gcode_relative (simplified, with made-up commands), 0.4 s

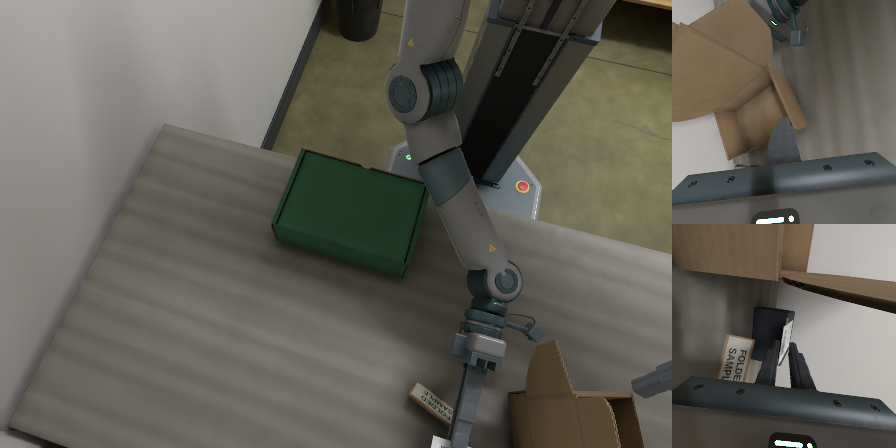R 776 -3 882, 98 1 -21, 21 0 98, 18. L 624 238 945, 40 -34 -85, -90 2 -43, 0. Base. Camera 796 -196 1686, -36 -12 -92, -29 96 0

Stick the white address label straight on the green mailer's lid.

T1 G91 G1 X0.0 Y-0.2 Z0.3 A0.0 B0.0 C0.0 S0.0
